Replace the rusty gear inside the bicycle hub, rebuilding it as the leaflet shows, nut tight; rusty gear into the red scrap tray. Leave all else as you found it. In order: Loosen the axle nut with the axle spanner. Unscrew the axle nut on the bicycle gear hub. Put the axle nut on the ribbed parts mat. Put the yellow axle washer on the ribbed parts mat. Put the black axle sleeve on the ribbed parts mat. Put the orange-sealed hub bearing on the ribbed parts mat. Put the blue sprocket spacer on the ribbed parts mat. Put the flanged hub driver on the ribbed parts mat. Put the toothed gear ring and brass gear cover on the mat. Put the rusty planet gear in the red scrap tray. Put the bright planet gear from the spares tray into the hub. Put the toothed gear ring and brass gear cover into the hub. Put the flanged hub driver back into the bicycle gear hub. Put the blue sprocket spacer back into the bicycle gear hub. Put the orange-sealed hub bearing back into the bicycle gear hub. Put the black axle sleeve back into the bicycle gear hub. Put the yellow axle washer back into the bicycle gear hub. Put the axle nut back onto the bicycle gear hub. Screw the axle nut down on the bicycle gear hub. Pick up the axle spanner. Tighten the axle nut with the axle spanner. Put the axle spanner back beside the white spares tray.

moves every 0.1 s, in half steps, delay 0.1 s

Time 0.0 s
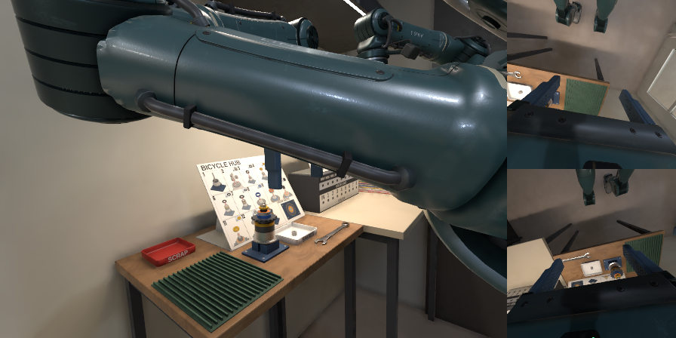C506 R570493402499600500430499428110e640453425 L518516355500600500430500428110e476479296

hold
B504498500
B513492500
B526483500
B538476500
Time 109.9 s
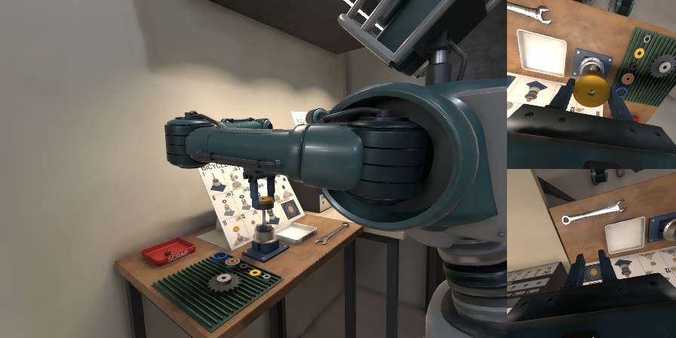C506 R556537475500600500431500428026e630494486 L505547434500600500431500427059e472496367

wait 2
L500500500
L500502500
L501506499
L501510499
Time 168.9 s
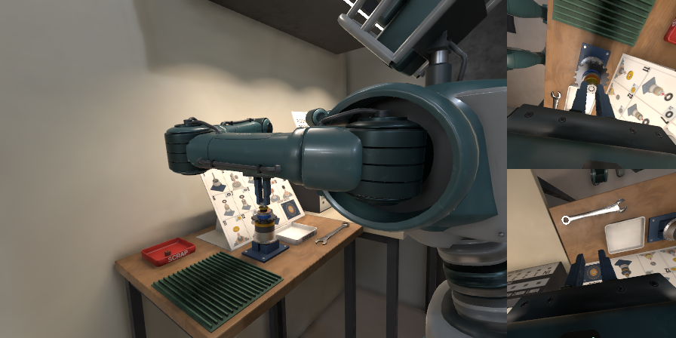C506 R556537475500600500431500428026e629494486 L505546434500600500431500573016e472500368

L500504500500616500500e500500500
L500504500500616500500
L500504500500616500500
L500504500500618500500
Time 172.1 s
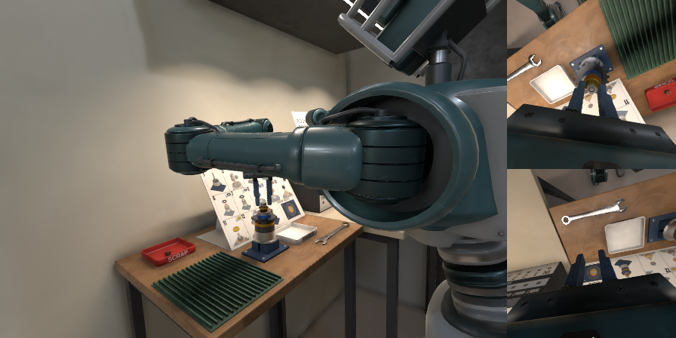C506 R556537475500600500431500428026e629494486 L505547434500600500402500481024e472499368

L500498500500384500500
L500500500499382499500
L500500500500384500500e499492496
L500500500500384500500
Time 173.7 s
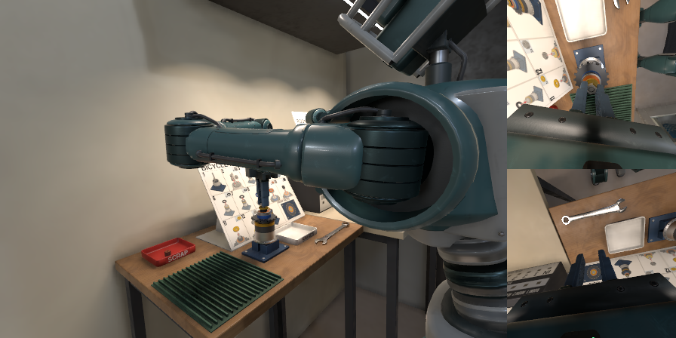C506 R556537475500600500431500428026e630494486 L505547434500600500528500404016e472496367

L500498500500616500500
L500498500500614500500e500502500
L500498500500616500500
L500498500501616501500
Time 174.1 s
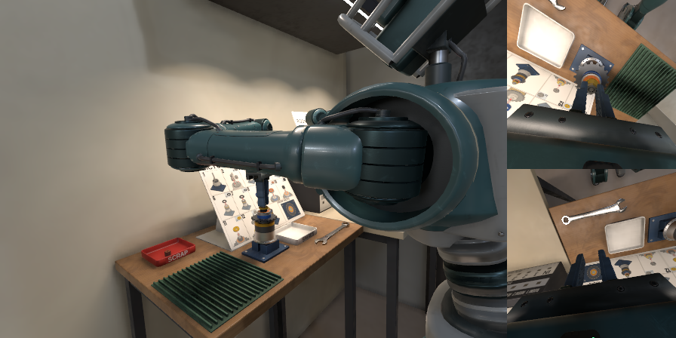C506 R556537475500600500431500428026e630494486 L505547434500600500447500415016e472498367

L500498500501616501500e500500500
L500498500500616500500
L500498500500618500500
L500498500500616500500
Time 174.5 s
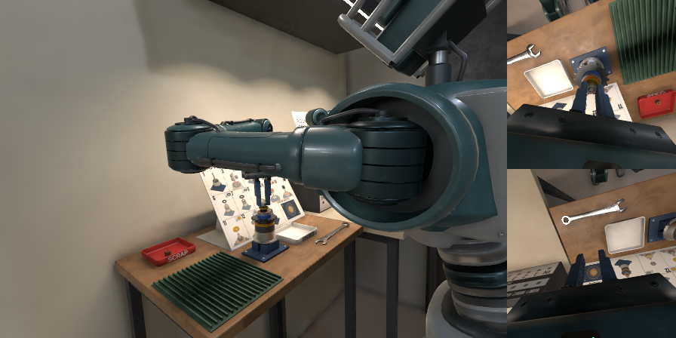C506 R556537475500600500431500428026e629494486 L505547434500600500401500485016e472499367

L500498500500616500500e500500500
L500498500500616500500
L500498500500616500500
L500498500501616499500
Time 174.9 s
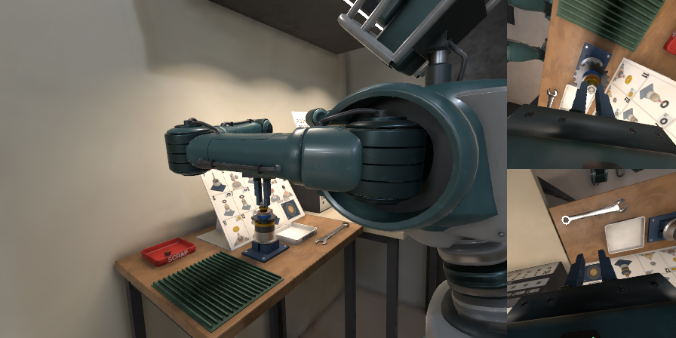C506 R556537475500600500431500428026e629494486 L505547434500600500424500565016e472500368

L500498500501616499500e500498500
L500498500500616500500
L501498499500616500500
L501498499500616500500
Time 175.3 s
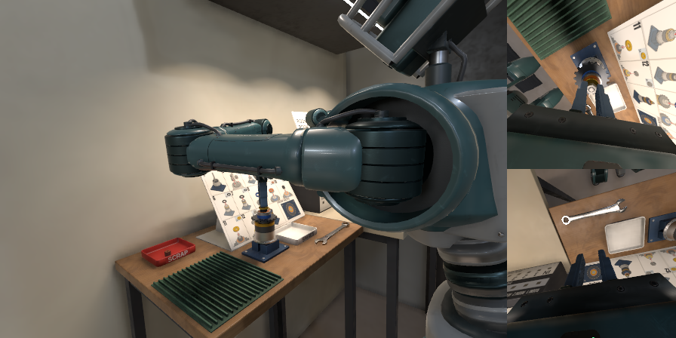C506 R556537475500600500431500428026e629494486 L505547434500600500500500600016e472500368

L501498499500616500500e500500500
L501498499501616499500
L501498499501616499500
L501498499500618500500e500500500
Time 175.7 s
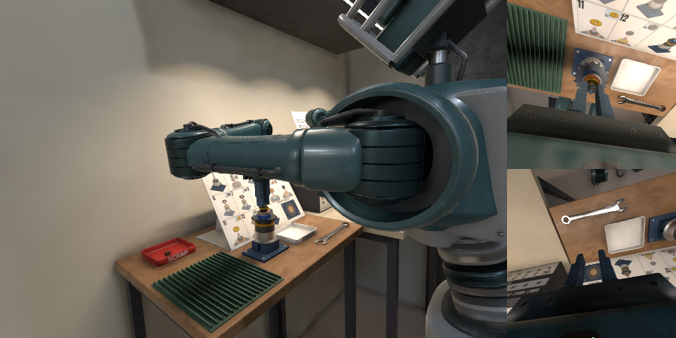C506 R556537476500600500431500428026e629494486 L505547434500600500575500566016e472501368

L501498499500612500500
L501498499500578500500
L501498499500542500510
L501498499500518500508
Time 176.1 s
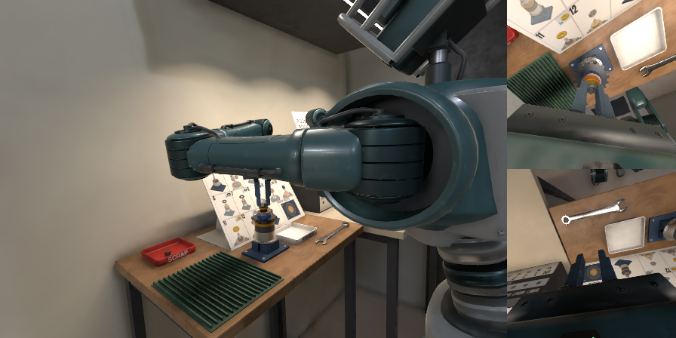C506 R556537476500600500431500428026e630494486 L505547434500600500600500504016e472502368

hold
hold
L499502501500490500500
L500500500500452500500
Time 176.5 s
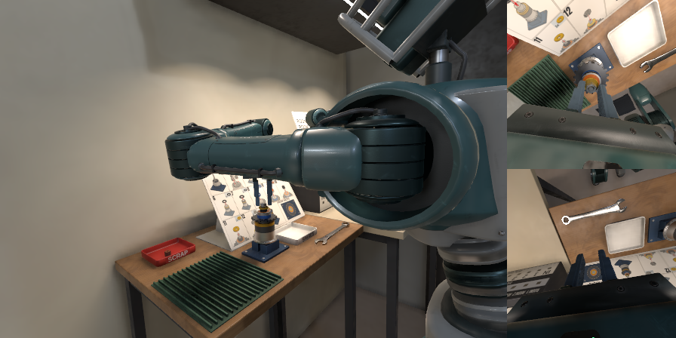C506 R556537475500600500431500428026e630494486 L505547434500600500600500500024e472502368

L500500500500410500500e500496500
L500500500500388500500
L500500500500384500500e500496500
L500500500500384500500
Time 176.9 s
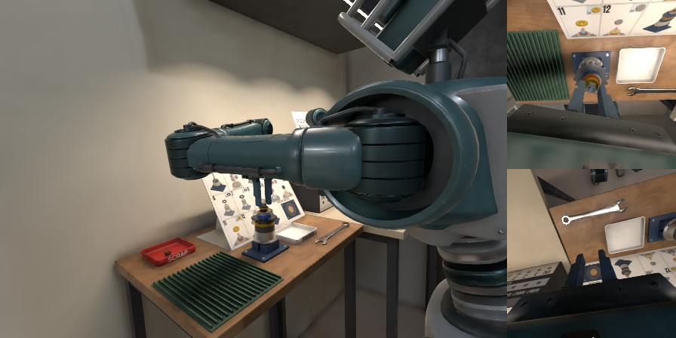C506 R556537475500600500431500428026e630493486 L505547434500600500579500561024e472501368

L500500500500384500500e499494496
L500500500500384500500
L500500500500384500500
L500498500500384500500
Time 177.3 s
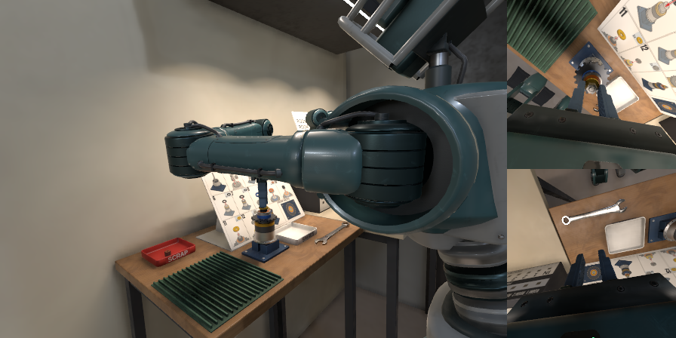C506 R556537475500600500431500428026e629494486 L505547434500600500506500600024e472501368

L500500500499384499500e500492500
L499500501499384499500
L500500500500384500500
L501502499500384500500
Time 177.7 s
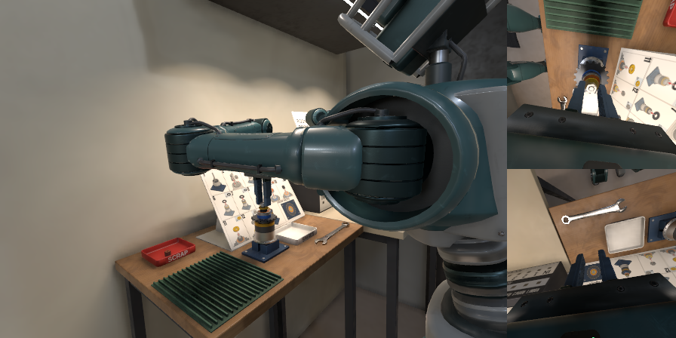C506 R556537475500600500431500428026e629494486 L505547434500600500428500569024e472500368

L500500500500384500500e501492501
L499500499500384500500
L500500500500384500500
L500500500499386499500
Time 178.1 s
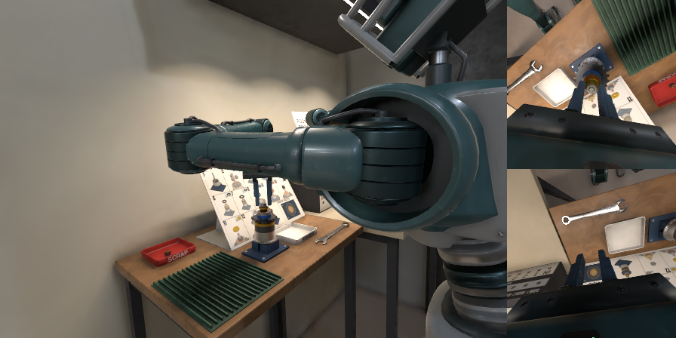C506 R556537475500600500431500428026e629494486 L505547434500600500400500491024e472499367

L500500500499384499500e501492501
L500500500500384500500
L500500500500384500500
L500500500500384500500
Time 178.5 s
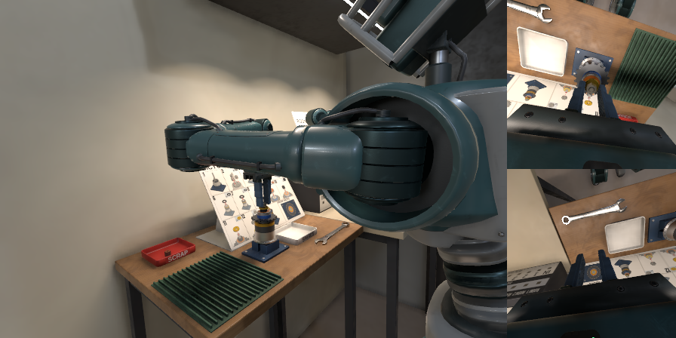C506 R556537475500600500431500428026e629494486 L505547434500600500442500419024e472498367

L500500500500384500500
L500500500500384500500e501490501
L500500500500390500500
L500500500500422500500
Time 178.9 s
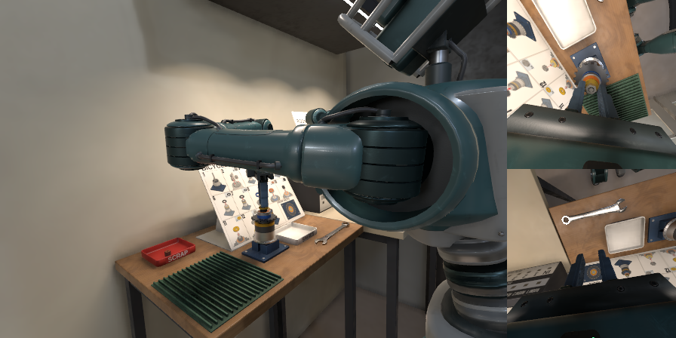C506 R556537475500600500431500428026e629494486 L505547434500600500523500403024e472497367

L500500500500456500484
L500500500500482500500
hold
hold
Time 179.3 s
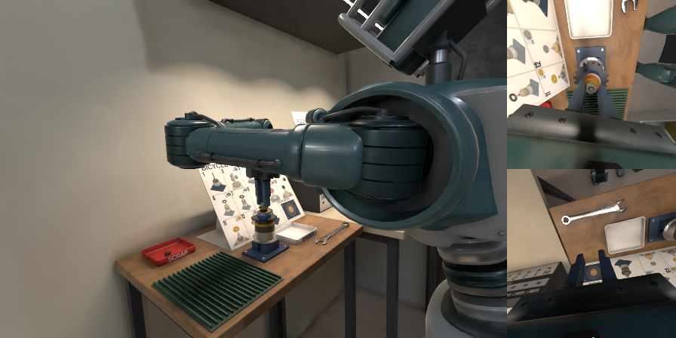C506 R556537475500600500431500428026e629494486 L505547434500600500550500414024e472497367

hold
hold
hold
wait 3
L500500500500548500500
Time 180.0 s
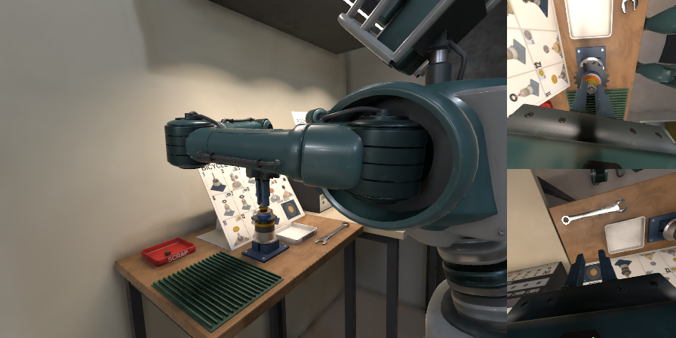C506 R556537475500600500431500428026e630494486 L505547434500600500550500413016e472497367

L500500500500596500500e500502500
L500500500500614500500
L500500500500616500500
L500500500500616500500
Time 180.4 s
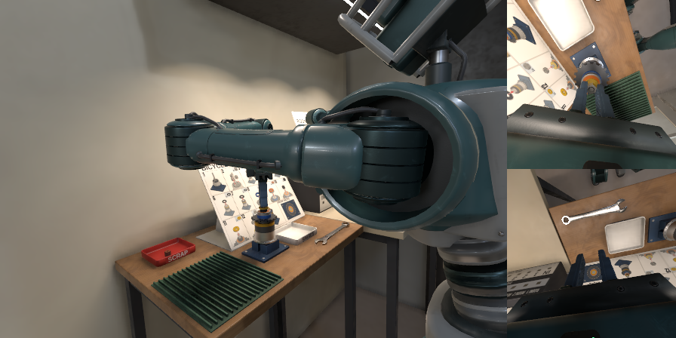C506 R556537475500600500431500428026e630494486 L505547434500600500497500400016e472497367

L500500500500616500500e500502500
L500500500500616500500
L500500500500616500500
L500500500500616500500e500500500
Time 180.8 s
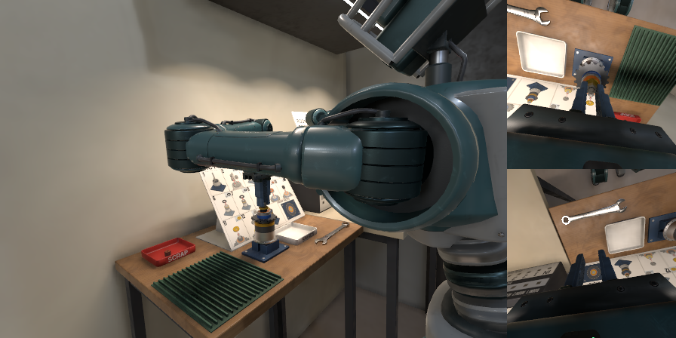C506 R556537475500600500431500428026e629494486 L505547434500600500422500437016e472498367

L500500500500614500500
L500500500500616500500
L500500500500616500500
L500500500500616500500e500500500
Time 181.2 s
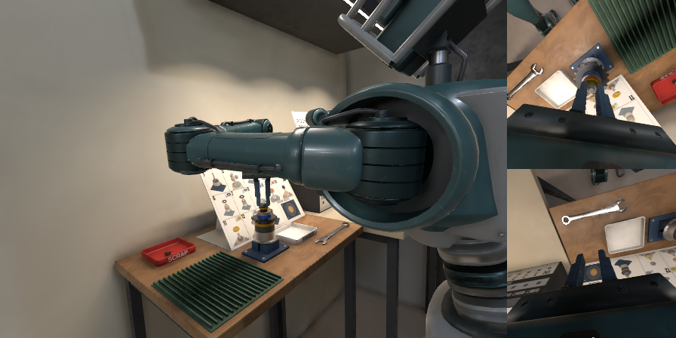C506 R556537475500600500431500428026e629494486 L505547434500600500402500518016e472499368

L500500500500616500500
L500500500501616499500
L500500500501616499500
L500500500500616500500e500500500
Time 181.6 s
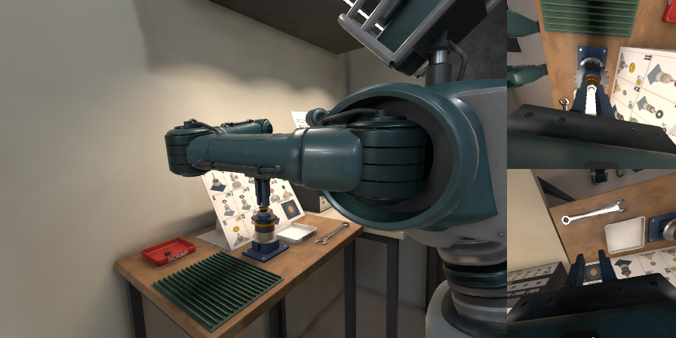C506 R556537475500600500431500428026e629494486 L505547434500600500449500586016e472500368

L501500499500616500500
L501500499500616500500
L501500499500618500500
L501500499501618499500e500498500
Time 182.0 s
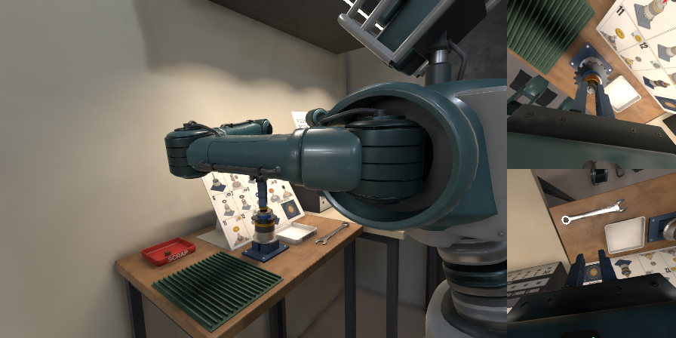C506 R556537476500600500431500428026e629494486 L505547434500600499531500595016e472501368

L501500499501616499500
L501500499500616500500
L501500499500610500500
L501500499501578499500
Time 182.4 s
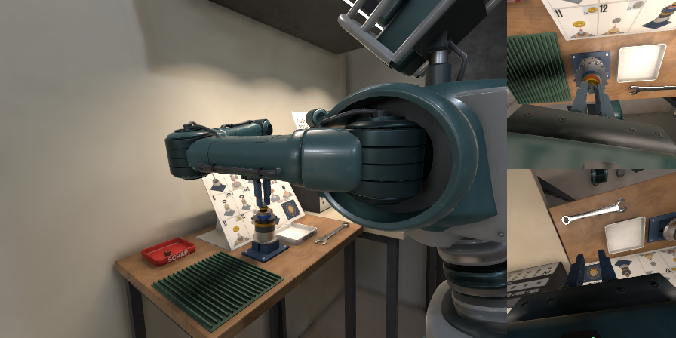C506 R556537475500600500431500428026e630494486 L505547434500600500592500538016e472502368

L501500499500542500510
L501500499500518500508
L500500500
hold
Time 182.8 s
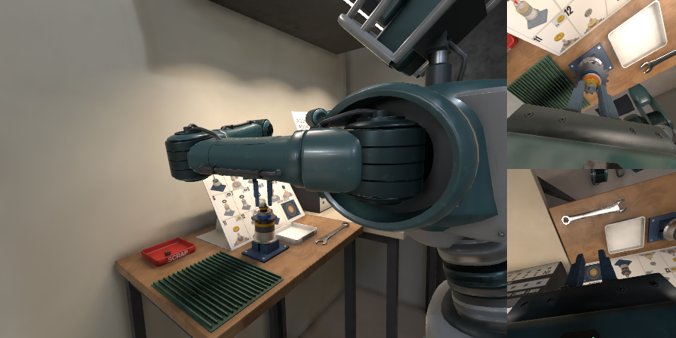C506 R556537475500600500431500428026e629494486 L505547434500600500600500500024e472502368

L499500501500492500500
L500500500500452500500e500494500
L500500500500408500500
L500500500500388500500
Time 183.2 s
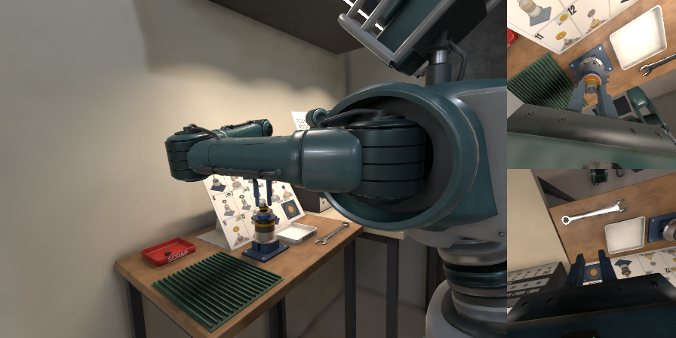C506 R556537475500600500431500428026e629494486 L505547434500600500599500514024e472502368

L500500500500386500500e500496500
L500500500500384500500
L500500500500384500500
L500500500500384500500e501492501
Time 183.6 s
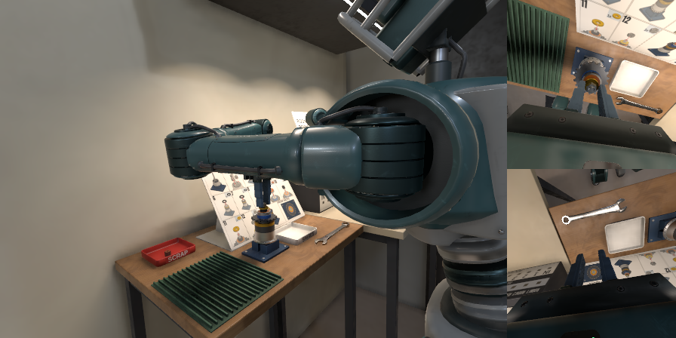C506 R556537475500600500431500428026e630493486 L505547434500600500556500583024e472501368

L500500500500384500500
L500500500499384499500
L500500500499384499500
L500500500500384500500e500496500
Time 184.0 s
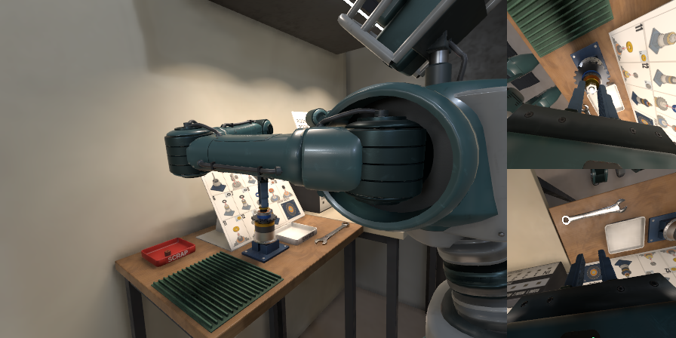C506 R556537475500600500431500428026e630494486 L505547434500600500474500597024e472501368

L500500500500384500500
L500500500500384500500
L500500500500382500500e501492501
L500500500500384500500
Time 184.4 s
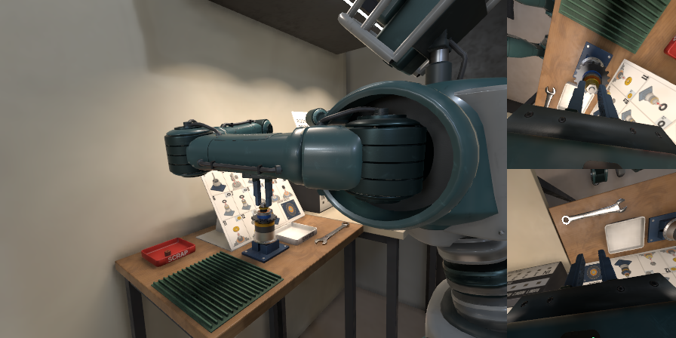C506 R556537475500600500431500428026e630493486 L505547434500600500410500543024e472500368

L500500500499384499500
L500500500499384499500
L500500500500384500500e501492501
L500500500500384500500
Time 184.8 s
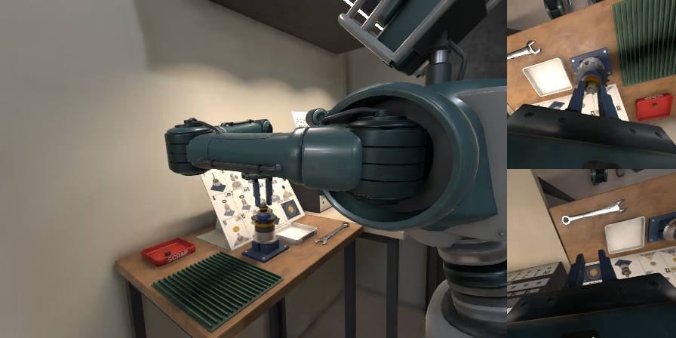C506 R556537475500600500431500428026e630494486 L505547434500600500408500460024e472500368

L500498500500384500500
L500500500500384500500e499492496
L500500500500384500500
L500500500500384500500
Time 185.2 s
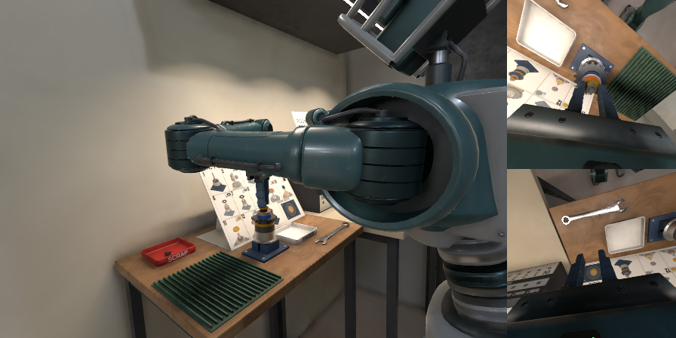C506 R556537475500600500431500428026e629494486 L505547434500600500470500405024e472498367

L500500500500390500500
L500500500500422500500
L500500500500458500484
L500500500500482500500
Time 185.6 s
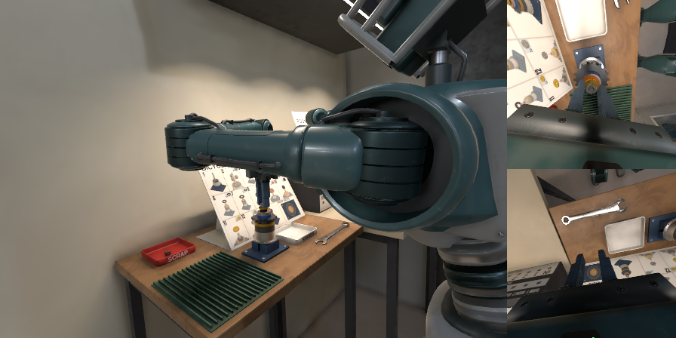C506 R556537475500600500431500428026e629494486 L505547434500600500543500410024e472497367

hold
hold
hold
hold
L500500500500548500500e500498500
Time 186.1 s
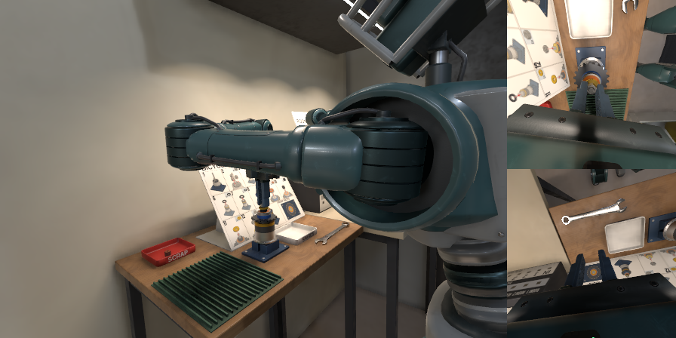C506 R556537475500600500431500428026e629494486 L505547434500600500550500414016e472497367

L500500500500596500500
L500500500500616500500
L500500500500616500500e500502500
L500500500500616500500
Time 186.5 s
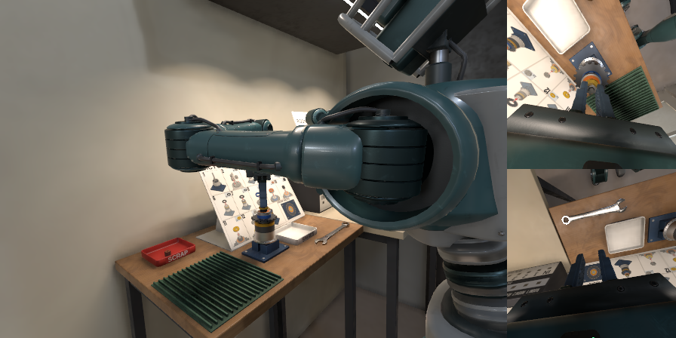C506 R556537475500600500431500428026e630494486 L505547434500600500486500401016e472498367

L500500500500616500500
L500500500500616500500
L500500500500616500500e500502500
L500500500500616500500
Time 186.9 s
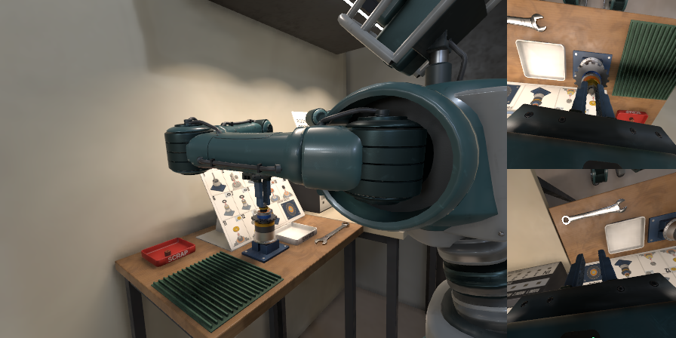C506 R556537475500600500431500428026e630494486 L505548434500600500416500445016e472499367

L500500500500616500500
L500500500500616500500e500500500
L500500500500616500500
L500500500500616500500
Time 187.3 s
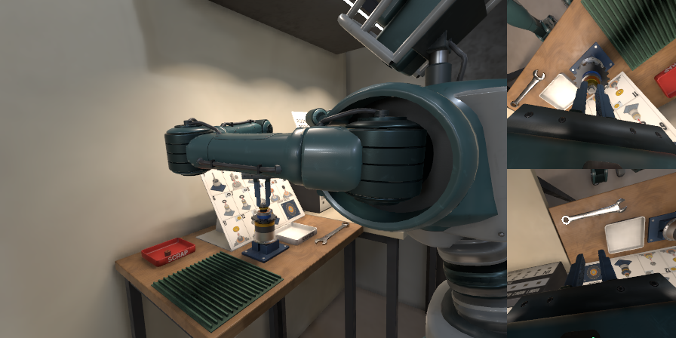C506 R556537475500600500431500428026e629494486 L505548434500600500404500528016e472500368

L500500500500616500500
L500500500500616500500e500502500
L500500500500616500500
L500500500500616500500
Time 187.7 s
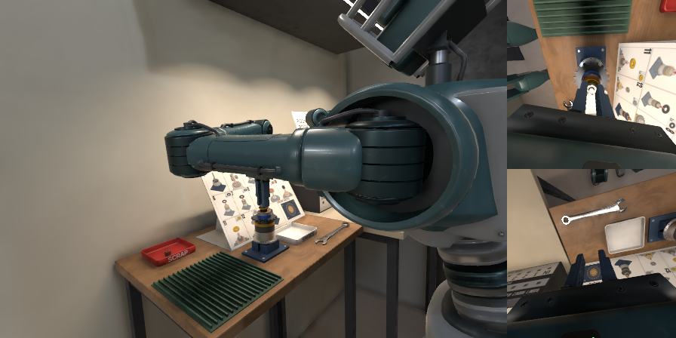C506 R556537475500600500431500428026e629494486 L505548434500600500458500591016e472501368

L501500499500618500500e500500500
L501500499501618499500
L501500499500616500500
L501500499500616500500
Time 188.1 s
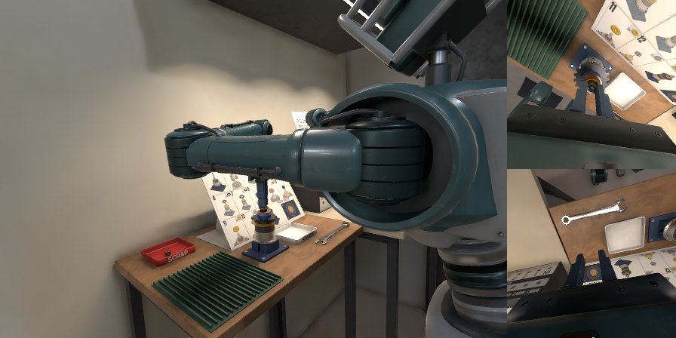C506 R556537475500600500431500428026e629494486 L505548434500600500541500591016e472501368

L501500499500616500500e500498500
L501500499500616500500
L501500499500610500500
L501500499500580500500
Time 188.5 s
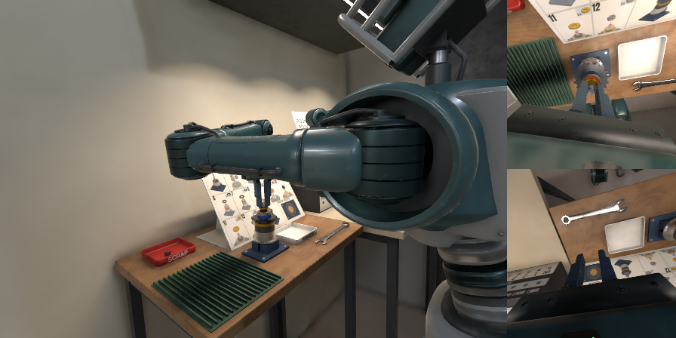C506 R556537475500600500431500428026e629494486 L505548434500600500596500529016e472501368

L501500499500544500510
L501500499500516500508
hold
hold
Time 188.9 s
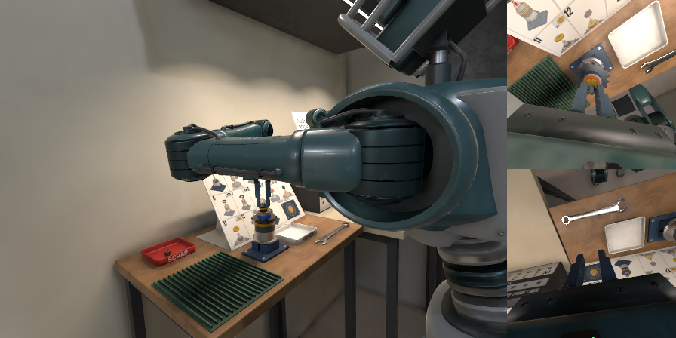C506 R556537475500600500431500428026e629494486 L505548434499600500600501500016e472502368

hold
hold
hold
hold
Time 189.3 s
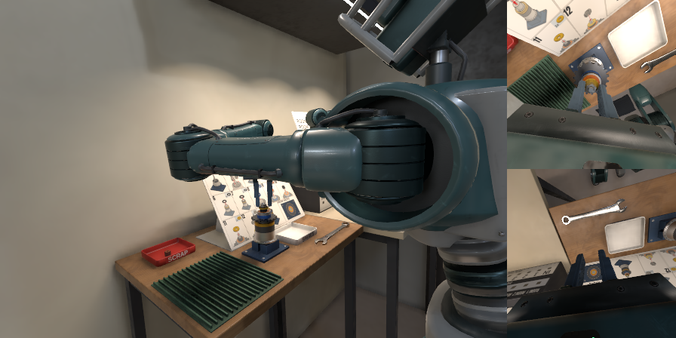C506 R556537475500600500431500428026e630494486 L505548434499600500600501500024e472502368

L499500501500492500500
L499500501500452500500e500496500
L500500500499410499500
L500500500500390500500
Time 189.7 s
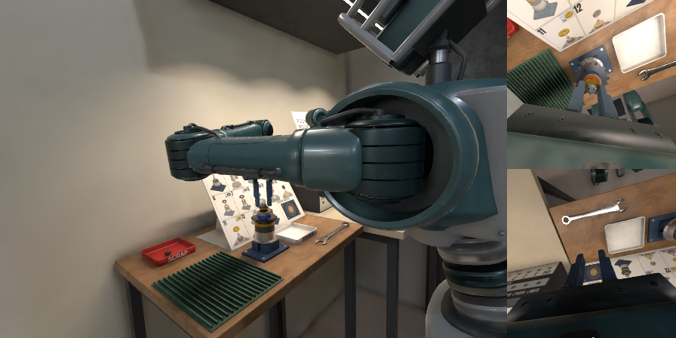C506 R556537475500600500431500428026e630494486 L505548434500600500597500524024e472502368

L500500500500384500500e500496500
L500500500500384500500
L500500500500384500500
L500500500500384500500e499494496
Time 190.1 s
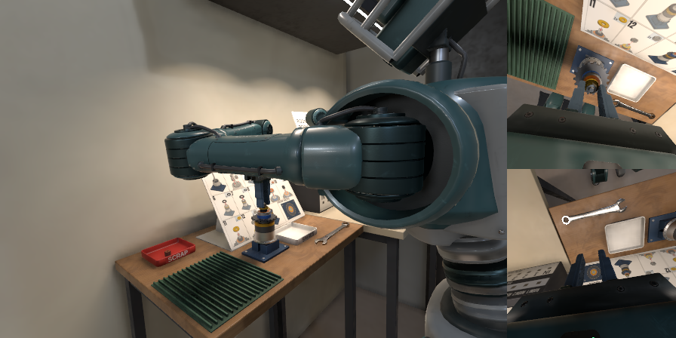C506 R556537475500600500431500428026e630493486 L505548434500600500547500588024e472501368

L500500500500384500500
L500498500499384499500
L500498500499384499500
L500500500500384500500e500494500
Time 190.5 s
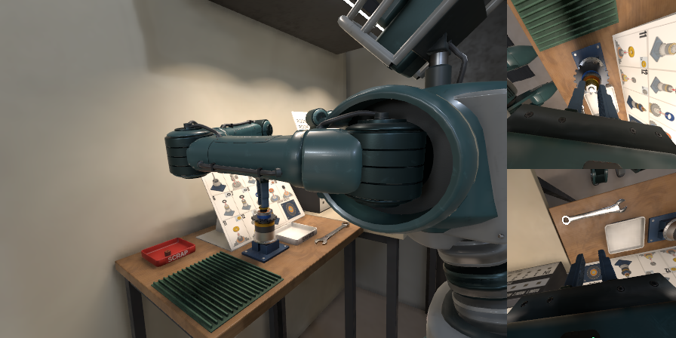C506 R556537475500600500431500428026e629494486 L505548434500600500463500593024e472501368

L500500500500384500500
L500500500500386500500
L500502500500384500500
L500500500500384500500e501490501
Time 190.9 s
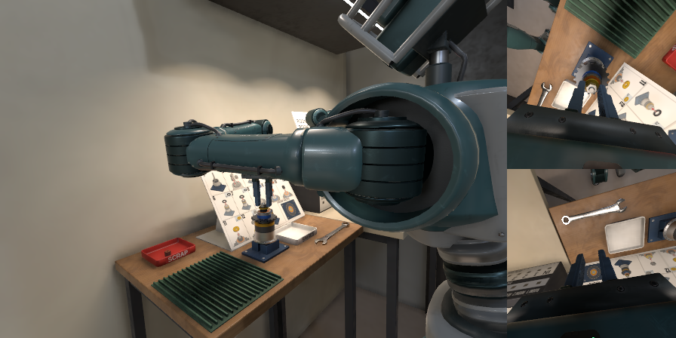C506 R556537475500600500431500428026e629494486 L505548434500600500406500533024e472500367

L500500500499384499500
L500500500499384499500
L500500500500384500500
L500500500500384500500e500494500
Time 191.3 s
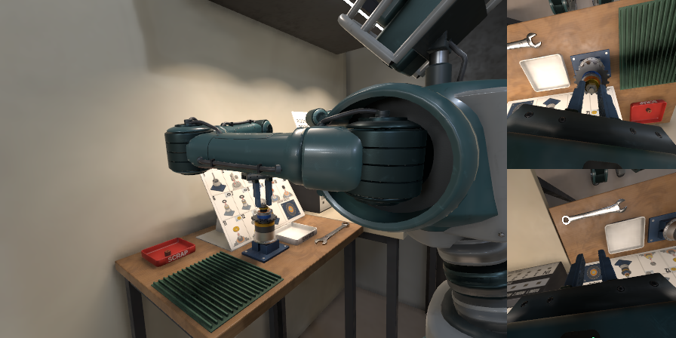C506 R556537475500600500431500428026e629494486 L505548434500600500413500450024e472499367

L501500499500384500500
L500500500500384500500
L500500500500384500500e501494501
L500500500500384500500
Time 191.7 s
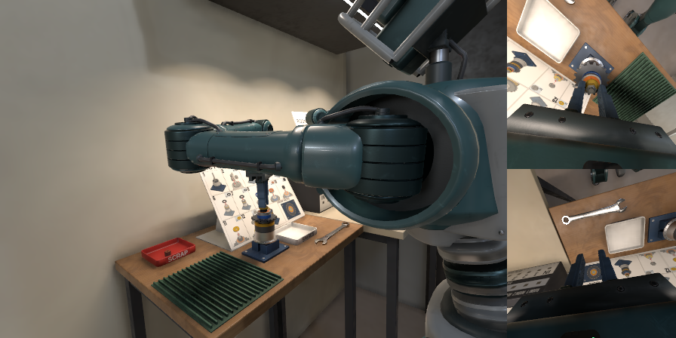C506 R556537475500600500431500428026e630493486 L505548434500600500481500402024e472498367

L500500500500390500500
L500500500500424500500
L500500500500458500484
Le500492497
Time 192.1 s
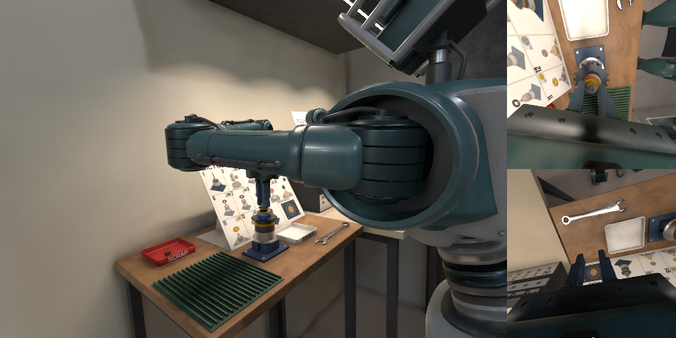C506 R556537475500600500431500428026e630494486 L505548434500600500546500411024e472498367

L500500500500496500500
hold
hold
hold
L500500500500546500500
